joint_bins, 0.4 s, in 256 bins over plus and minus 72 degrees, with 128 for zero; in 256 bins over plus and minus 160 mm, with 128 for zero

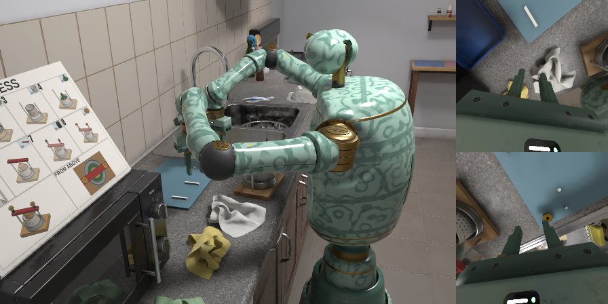R joints 125 27 -123 96 138 -82 12, 500 -142 101, -1 0 -100, 93 -36 -1, 42. L joints 102 40 -80 103 141 -126 56, 476 176 160, 1 0 -100, -80 -60 -1, 30. Torso joints 317. Base. Camera 59 1314 726, 24 -89 -39, -97 -25 -4

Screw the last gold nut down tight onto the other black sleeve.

118 131 127 118 121 131 137 98 129 128 128 128 128 128 128 69 127 128 128 128
